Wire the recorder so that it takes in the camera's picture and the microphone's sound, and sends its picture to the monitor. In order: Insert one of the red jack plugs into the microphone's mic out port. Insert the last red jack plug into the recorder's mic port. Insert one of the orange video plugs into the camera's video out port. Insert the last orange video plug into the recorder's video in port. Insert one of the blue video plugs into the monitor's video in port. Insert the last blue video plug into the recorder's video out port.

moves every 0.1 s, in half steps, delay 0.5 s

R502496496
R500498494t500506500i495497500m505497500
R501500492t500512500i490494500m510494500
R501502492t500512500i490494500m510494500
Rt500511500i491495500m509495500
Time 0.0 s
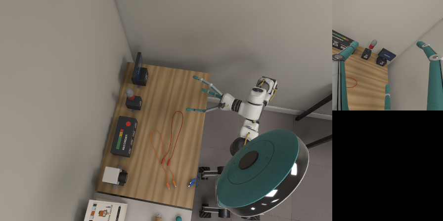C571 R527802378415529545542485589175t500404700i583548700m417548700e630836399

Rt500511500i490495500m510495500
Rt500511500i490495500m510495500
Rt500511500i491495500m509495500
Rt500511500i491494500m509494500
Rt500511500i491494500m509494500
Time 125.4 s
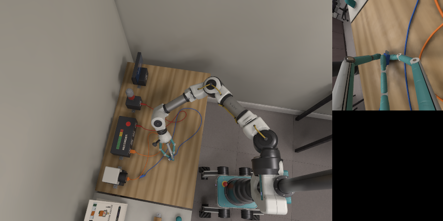C571 R494902312524577441471564571026t500473700i511500700m508482689e554817390

R502492499t500499500i501500500m499500500
R502494499t500498500i503498500m499500499
R500492497t500497500i503499500m498501500
R502492496t500497500i503500500m497502501
R503490497t500495500i506504500m491508504
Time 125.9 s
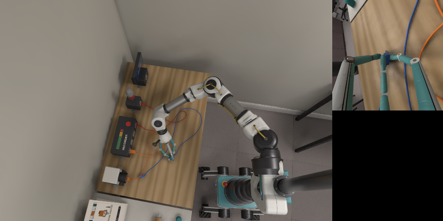C571 R494901312524577441471564571025t500473700i510503700m507482690e554817390

R503488497t500494500i513510499m481519507e497492500
R502486499t500497500i509509500m476524509
R502486499t500501500i505506500m481520507
R503486497t500503500i500502500m489513504
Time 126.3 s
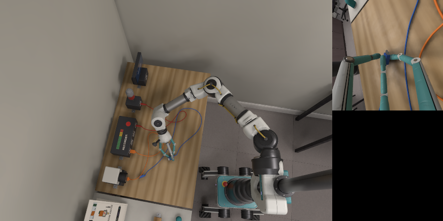C571 R494901312524577441471564571029t500470700i514502700m506482689e554817390

R503486497t500504500m495507501
R503484497t500504500i499501500
R502484499t500504500
R502484499t500504500
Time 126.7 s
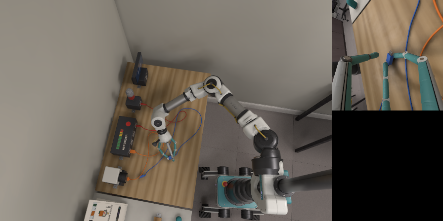C571 R494899312524577441471564571040t500466700i524512700m482506698e554815391

R502484499
R502484499
R502484499
R502484499
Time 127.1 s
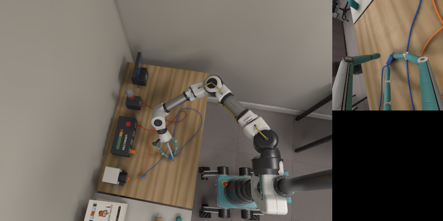C571 R494896312524577441471564571041t500471700i523513700m478513699e554814391

R503486497
hold
hold
hold
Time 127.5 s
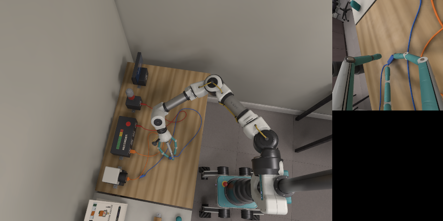C571 R494894312524577441471564571040t500474700i523513700m478513699e554813391

R503496497500506500500
R503494497501514502500
R509490498503528503500
R510488496504538505500
